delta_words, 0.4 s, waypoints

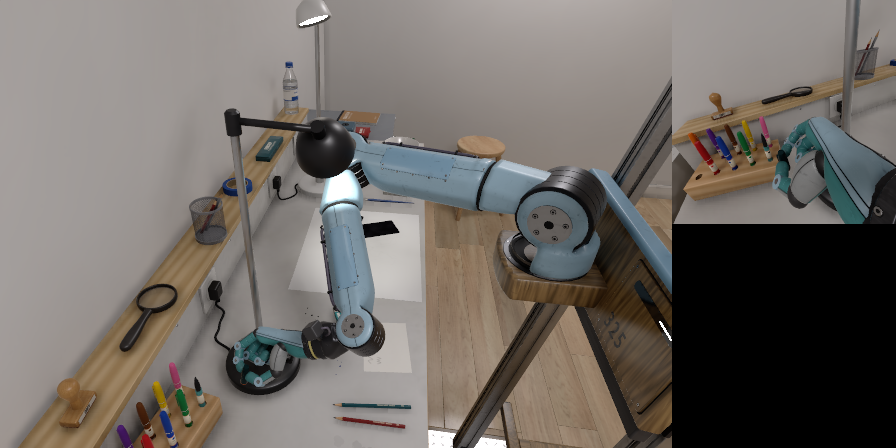R -171 686 539, -65 62 -44, -67 -19 72, 2, tips 18 34 106, 20 57 109, 7 45 63, -10 43 56, -22 42 51. Camera 808, 0 55 84, 100 0 0

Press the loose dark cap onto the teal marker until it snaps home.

R left 74 up 51 near 36 tipnear 3 cw 13 tipright 10 close 2t500505497i501492496m500500500r500499500l501500500
